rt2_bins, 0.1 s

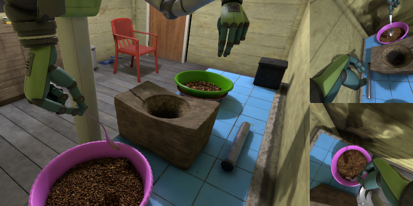R 691 -228 237, 5 61 -79, 16 -79 -60, 0, tips 16 40 124, 17 51 125, 6 45 63, -10 43 56, -22 42 51. L 713 218 306, 0 1 -100, -71 70 0, 23, tips 15 -28 125, 23 -66 126, 6 -66 125, -10 -40 66, -21 -39 59. Camera 1055 -327 448, -67 56 -48, 62 78 4

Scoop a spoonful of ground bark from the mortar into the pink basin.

0 125 132 138 140 129 125 254 128 128 128 128 128 128 128 128 128 128 128 128 128 128 128 128 128 128 128 128 128 193 128 128 128 128 128 128 128 128 128 128 128 128 128 128 128
